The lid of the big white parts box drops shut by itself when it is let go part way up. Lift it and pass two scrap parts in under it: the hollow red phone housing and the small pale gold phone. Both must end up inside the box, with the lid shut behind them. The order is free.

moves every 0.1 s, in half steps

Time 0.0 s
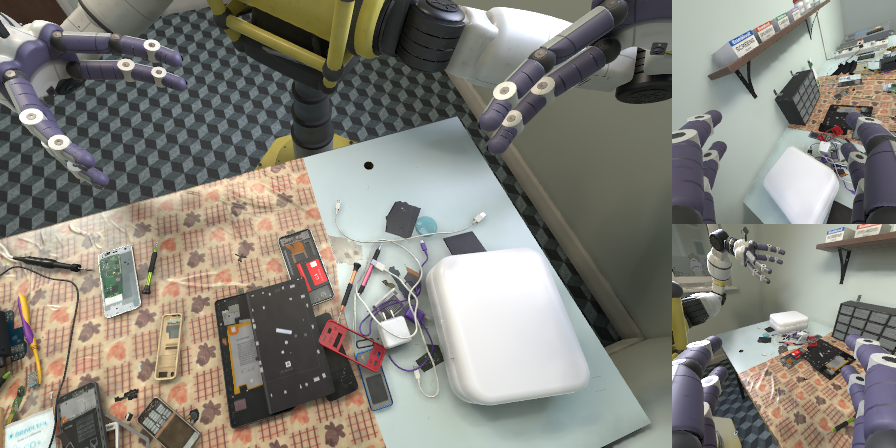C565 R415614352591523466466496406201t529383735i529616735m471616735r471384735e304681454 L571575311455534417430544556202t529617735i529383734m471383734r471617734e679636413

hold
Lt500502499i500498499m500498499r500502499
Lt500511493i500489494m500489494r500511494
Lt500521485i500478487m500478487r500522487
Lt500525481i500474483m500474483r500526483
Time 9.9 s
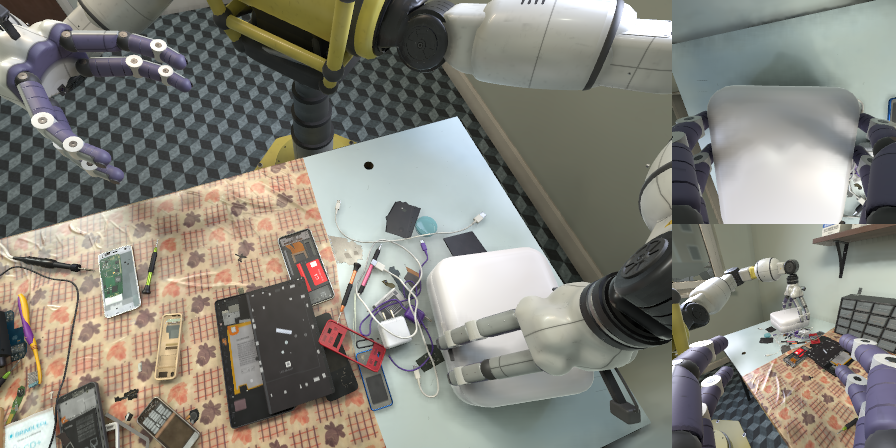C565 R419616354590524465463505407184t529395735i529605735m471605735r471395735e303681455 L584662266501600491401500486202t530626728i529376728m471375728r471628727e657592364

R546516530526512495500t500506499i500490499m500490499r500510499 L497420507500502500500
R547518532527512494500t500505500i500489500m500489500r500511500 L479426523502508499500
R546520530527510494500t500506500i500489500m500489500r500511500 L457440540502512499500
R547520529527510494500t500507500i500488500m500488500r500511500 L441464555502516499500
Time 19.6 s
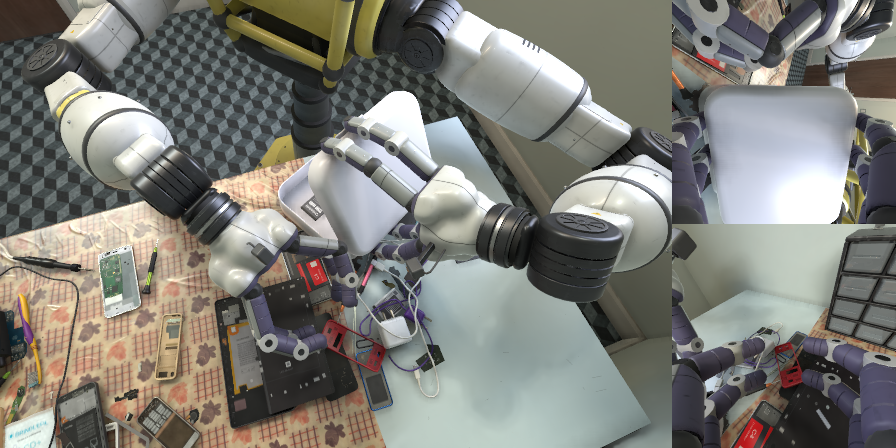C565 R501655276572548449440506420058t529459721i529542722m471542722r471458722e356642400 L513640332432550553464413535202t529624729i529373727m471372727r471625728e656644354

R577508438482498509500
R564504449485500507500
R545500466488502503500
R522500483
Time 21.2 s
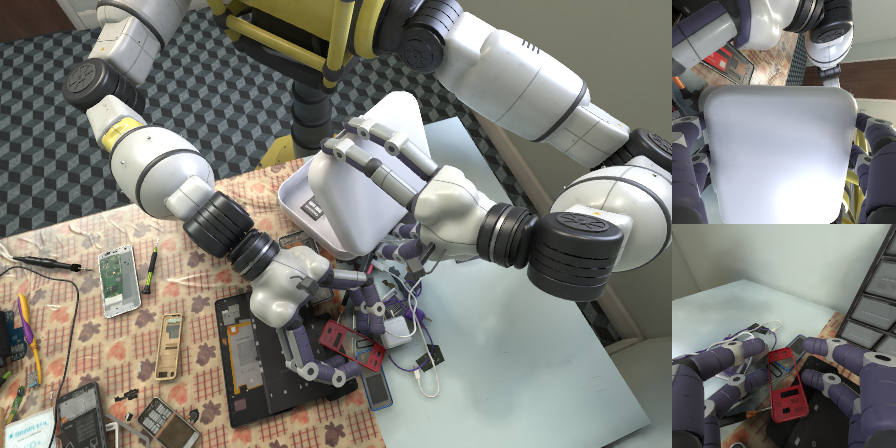C565 R512671267572545448444494418058t529459721i529542722m471542721r471458722e372649396 L513640332431550553464413535202t529623729i529372727m471372727r471625728e656645354

R500516500
Rt500502498i500494489m500494490r500506489 Lt500475508m500531511
Rt500512490i500488489m500488490r500512489
Rt500512490i500489491m500488491r500511491
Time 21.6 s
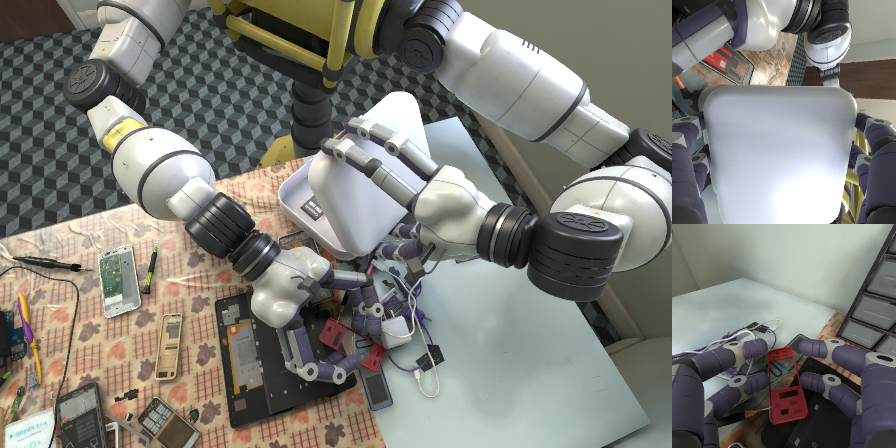C565 R512672267572546447444493417041t529467714i529533712m471537713r471464713e372650396 L513640332431550553464413535202t529623730i529372727m471371727r471624729e656645354

Ri500492498m500501501r500498501
Rr500497502
Rt500501500
Rt500502500i500499500
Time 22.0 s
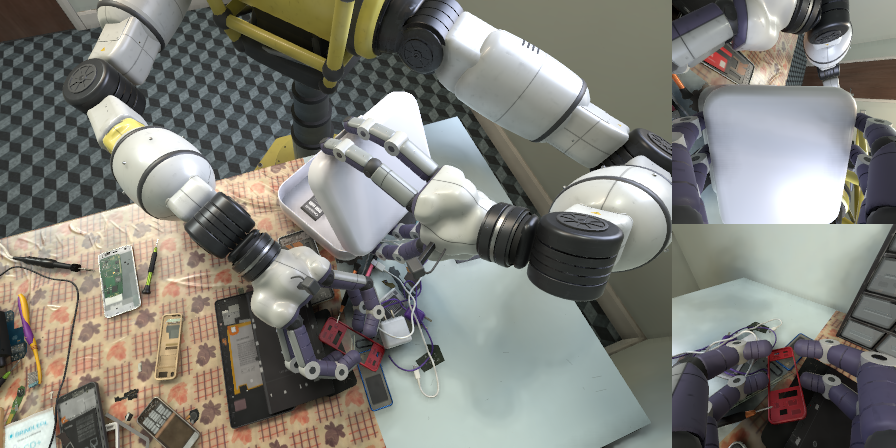C565 R512672267572546448444494418030t529471711i529527711m471538714r471462714e372650396 L513640332431550553464413535202t529623730i529372727m471371727r471624729e656645354

Rt500492503i500497499m500498498r500502498
Rt500500498i500488497m500488494r500513493
Rt500504496i500484495m500484493r500516492
Rt500508495i500486495m500483493r500516493
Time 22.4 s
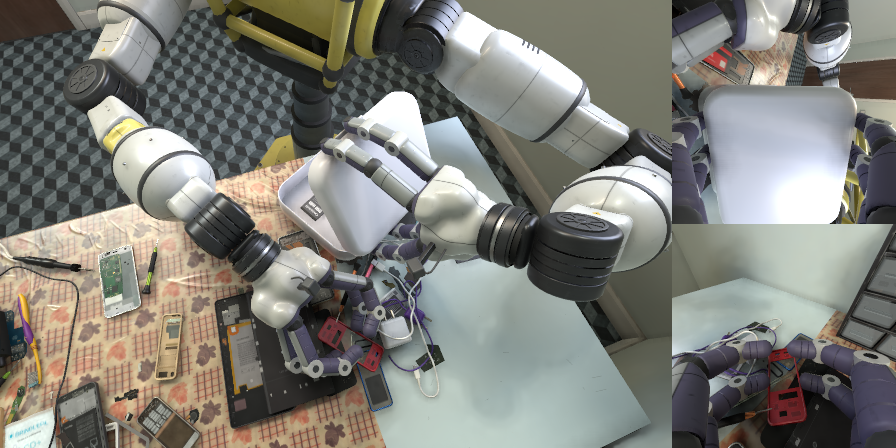C565 R512672267572546448444494417016t529472708i529515707m471536711r471464712e372650396 L513640332431550553464413535202t529623730i529372727m471371727r471624729e656645354

Rt500504498m500484494
Ri500497499
hold
Rm500484495r500516494
Rt500501500
hold
Ri500500501
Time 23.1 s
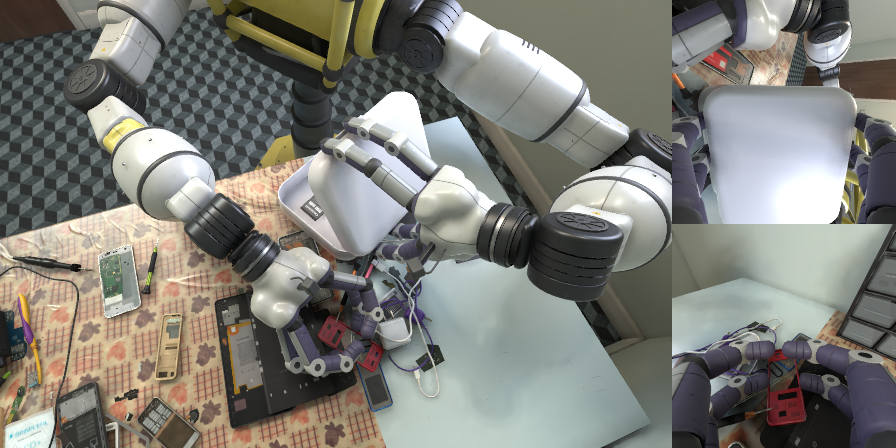C565 R512672267572546448444494417009t529476708i529510706m471535711r471464712e372650396 L513640332431550553464413535202t529623730i529372727m471371727r471624729e656645354

Rt500500501r500516494
Ri500501501m500485496
Rm500486496r500515495
Rt500499500i500501501r500514495
Ri500502501m500487496
Rt500499500i500502501r500513495 Lt500474507i500532511m500531510r500458511
Rt500499501m500488497
Rm500487496
R498504501
R493496500t500501500r500514495
R489488498i500499500
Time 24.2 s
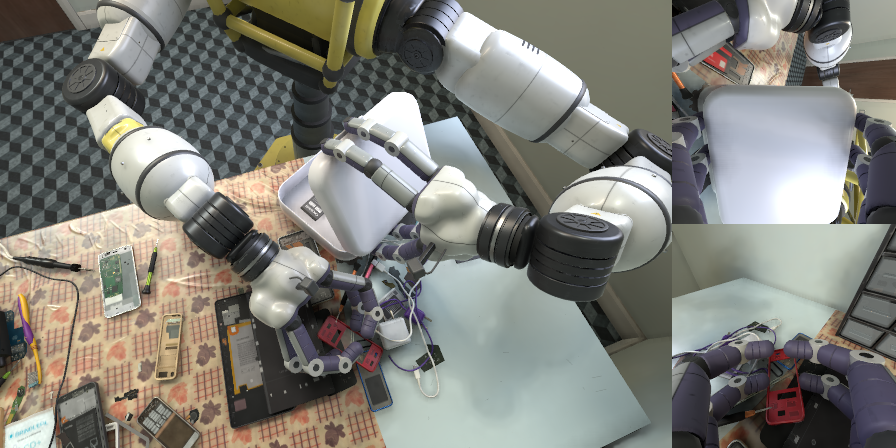C565 R511671267572546448444494418012t529475709i529512707m471534711r471464713e372650396 L513640332431549553464413534202t529622730i529371726m471371726r471624729e656646354

R486478497m500487496
R486474497
R487468499t500499500i500501500m500489497
R489460498m500490497r500513495
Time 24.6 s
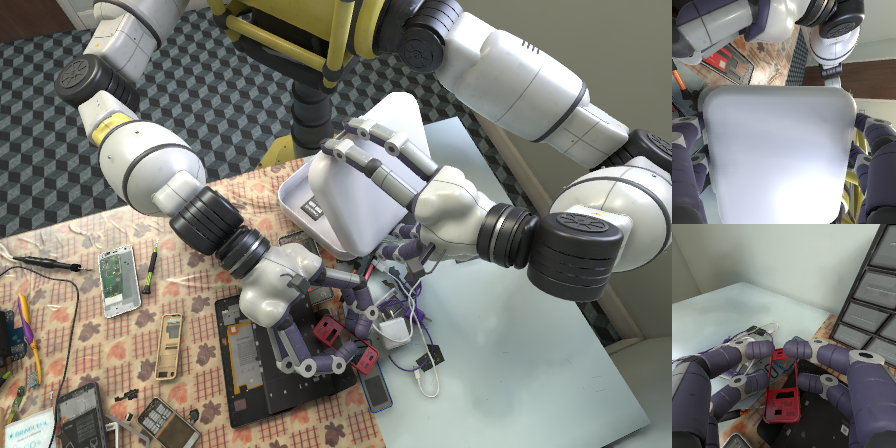C565 R509665267572546448444494418012t529475709i529512707m471533711r471464713e370647396 L513640332431549553464413534202t529622730i529371726m471371726r471623729e656646354

R492446498i500501501
R493438497
R494442499r500513494
R497458499m500491497
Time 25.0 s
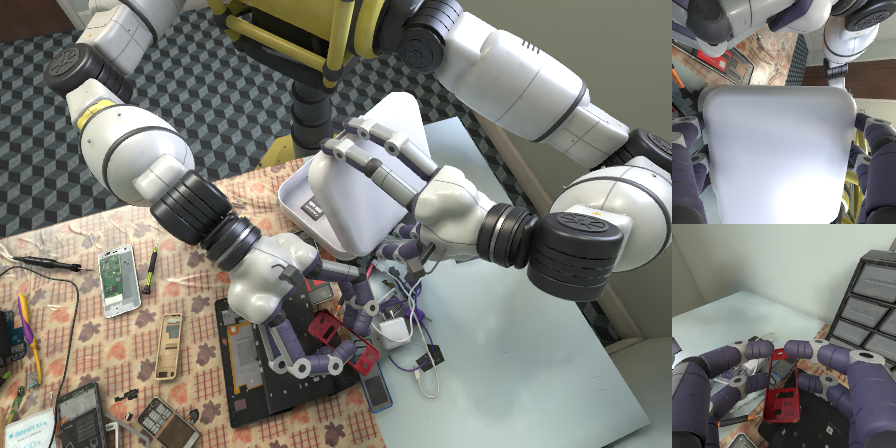C565 R507653266572546448444494418013t529474709i529513708m471533711r471464714e369640395 L513640332431549553464413535202t529622730i529371726m471371726r471623729e656645354

R497480499
R500494500
hold
hold
hold
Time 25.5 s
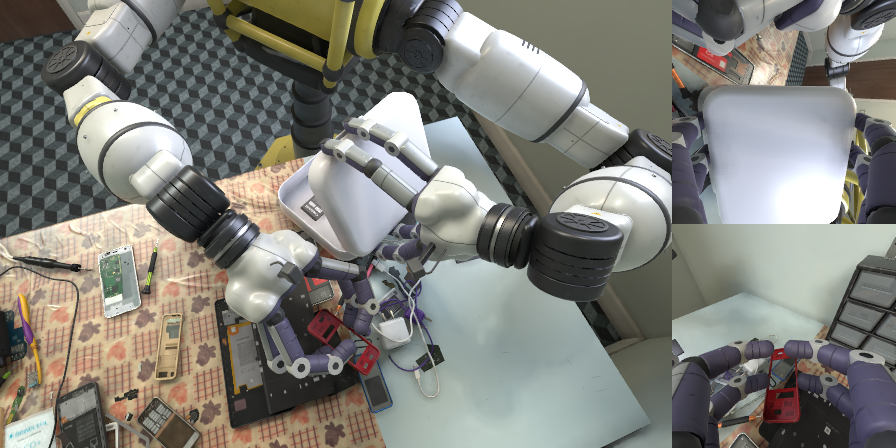C565 R507651266572546448444494418013t529474709i529513708m471533711r471464714e369638395 L513640332431550553464413535202t529622730i529371726m471371726r471623729e656646354

R481500515
R460498531503502501500
R438494547
R428494561506498501500
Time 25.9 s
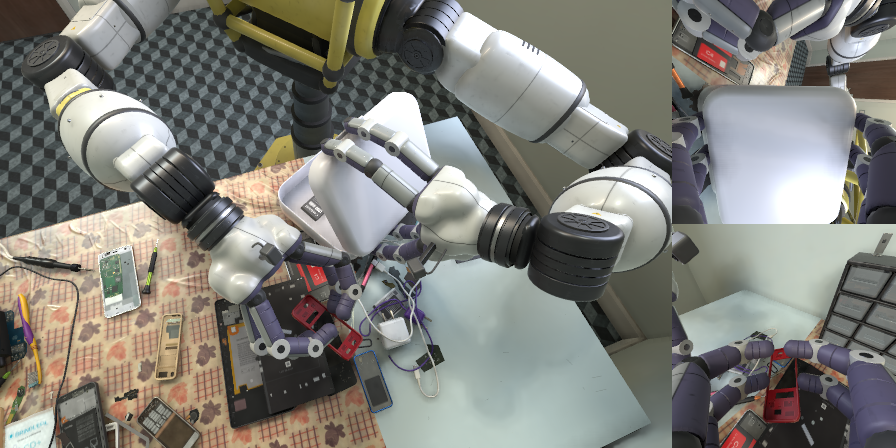C565 R498651274570547447442495419013t529474709i529513708m471533711r471464714e359638398 L513640332431549553464413534202t529622730i529371726m471371726r471623729e656646354

R418494568506498501500
R416494569507498500500
R417496571508498502500
R419496569508496502500
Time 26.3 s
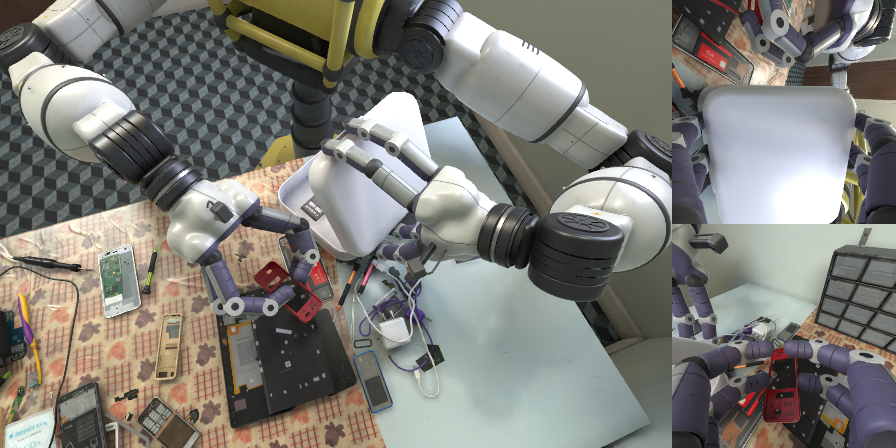C565 R480649289570549447441497419013t529474709i529513708m471533711r471464714e338638408 L513640332431549553464413534202t529622730i529371726m471371726r471623729e656646354

R432494580508496502500
R451498589508498502500
R493498595507498503500
R529502596
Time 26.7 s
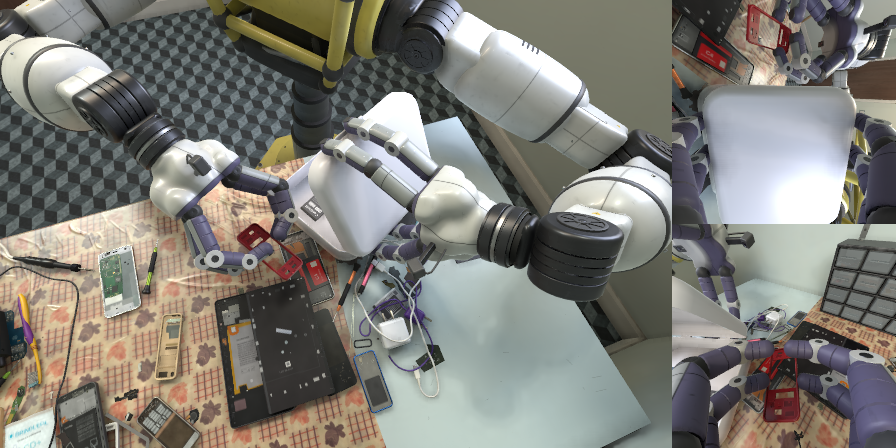C565 R473649308569550448441499419013t529474709i529513708m471533711r471464714e323638418 L513640332431549553464413534202t529622730i529371726m471371726r471623729e656646354

R556504590505496504500
R568504587
R572502585
R570502586504498502500
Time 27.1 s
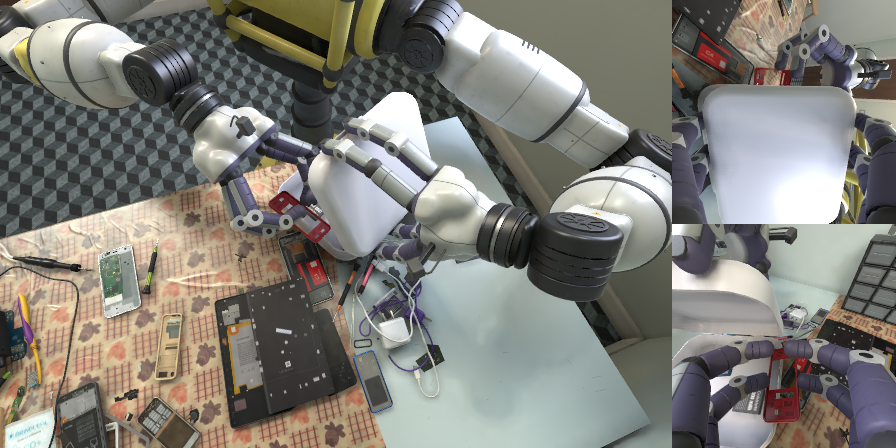C565 R487649327569552449441499419013t529474709i529513708m471533711r471464714e324635417 L513640332431550553464413534202t529622730i529371726m471371726r471623729e656645354

R570502586
R572504585504496502500
R568504582
R569506581
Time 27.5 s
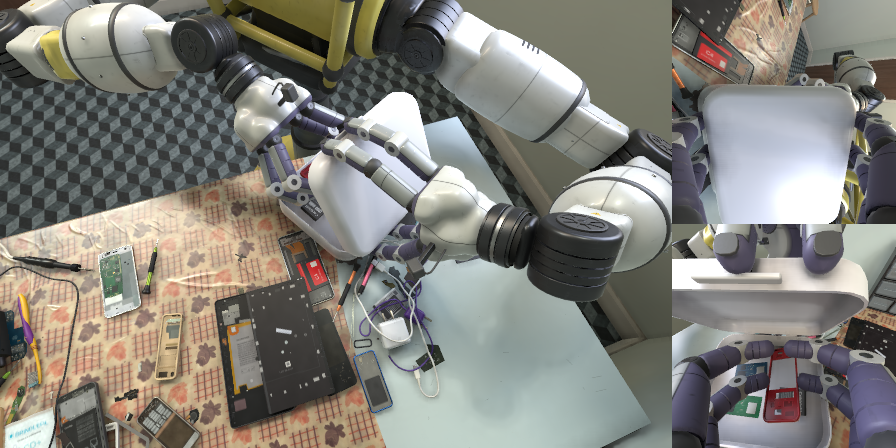C565 R502650345568553450441500419013t529474709i529513708m471533711r471464714e331633411 L513640332431550553464413535202t529622730i529371726m471371726r471623729e656645354

R565516570501498502500
R555532552
R546546530
R538554514
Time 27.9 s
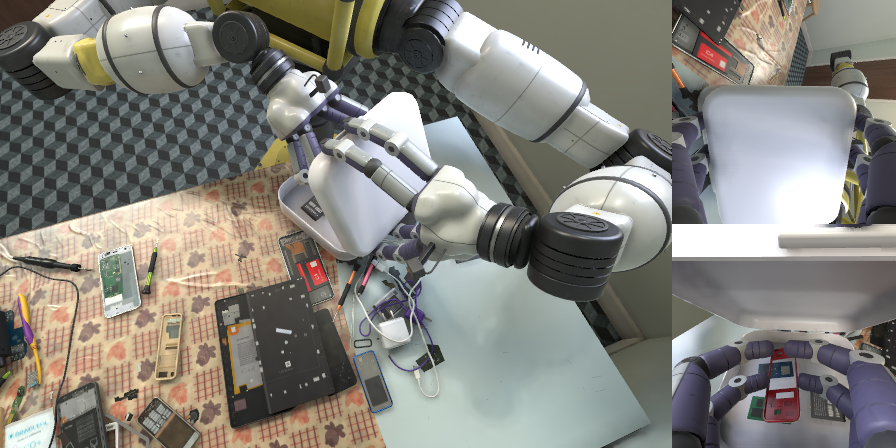C565 R514658355568554450441499419013t529474709i529513708m471533711r471464714e341636406 L513640332431550553464413535202t529622730i529371726m471371726r471623729e656645354

R527556504502498499500
R520552501
R510548501
R503538501
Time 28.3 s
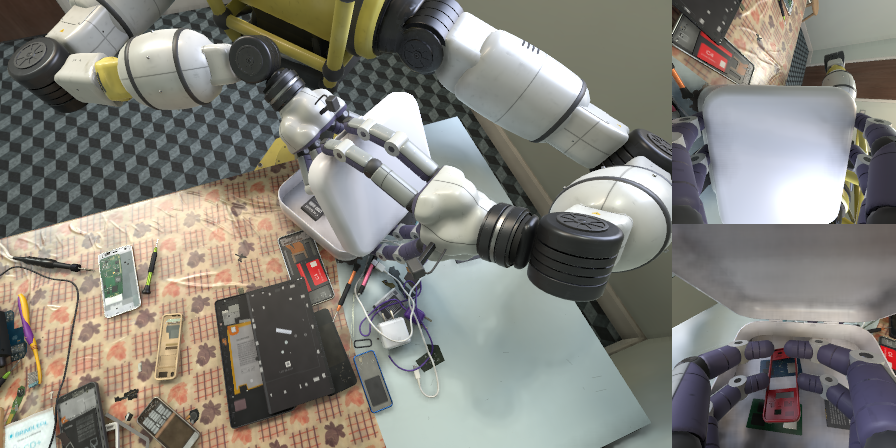C565 R517669355568554451442500419013t529474709i529513708m471533711r471464714e345645405 L513640332431550553464413535202t529622730i529371726m471371726r471623729e656645354

R498520501
R500506500
Rt500499501i500514502m500500501r500500501
Rm500502502
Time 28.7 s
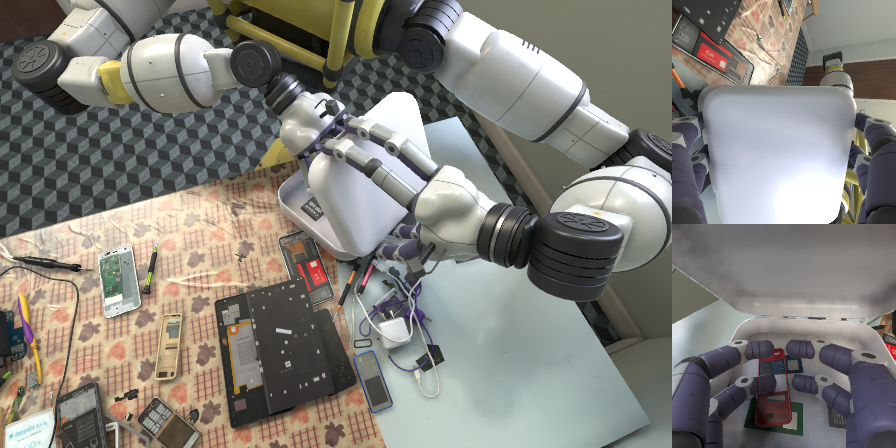C565 R517670355568554451442500419020t529474710i529520709m471525709r471475709e344647406 L513640332431550553464413535202t529622730i529371726m471371726r471623729e656645354

Rt500495501i500516502m500507502r500493502
Rt500489506i500521514m500518514r500483514
Rt500486514i500519517m500518517r500482517
Rt500488515
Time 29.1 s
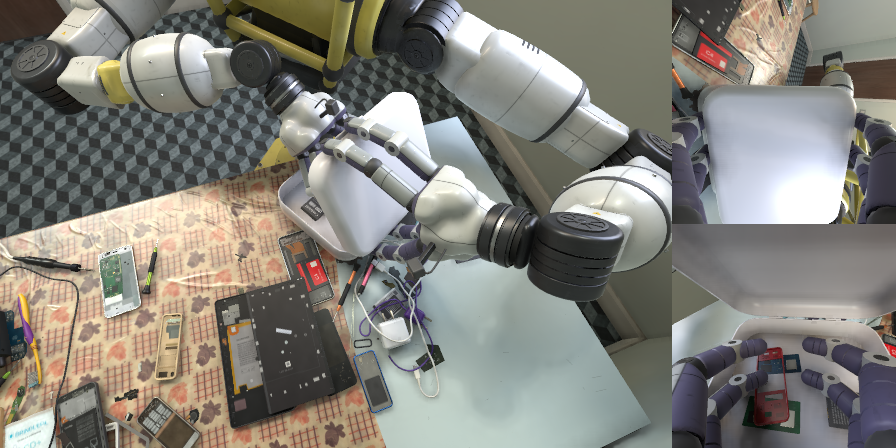C565 R517670355569554451442500419058t529460721i529544725m471543724r471458724e344647405 L513640332431550553464413535202t529622730i529371726m471371726r471623729e656645354

Rt500491511r500494507
Rt500492507m500503503r500497503
Rt500495503
Rt500500498r500499501
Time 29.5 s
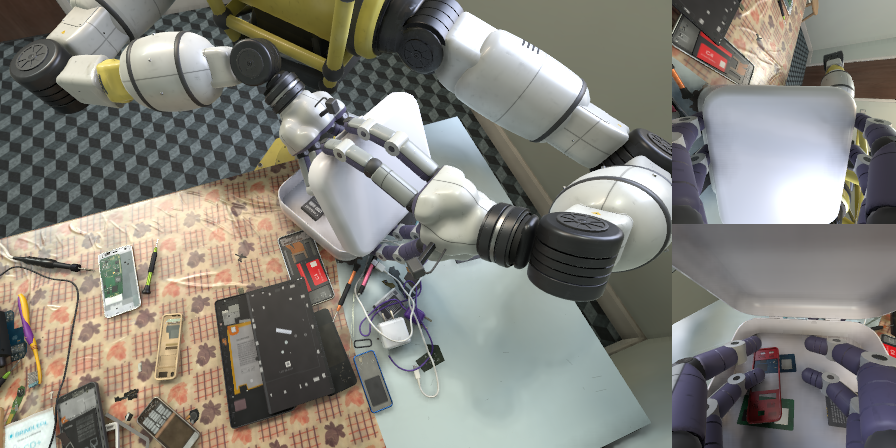C565 R517670355568554451442500419068t529451730i529546727m471543727r471454728e344646405 L513640332431550553464413535202t529622730i529371726m471371726r471623729e656645354

Rt500503497m500504502
Rm500505502
R501504497m500505503
R501502497m500506502r500501499
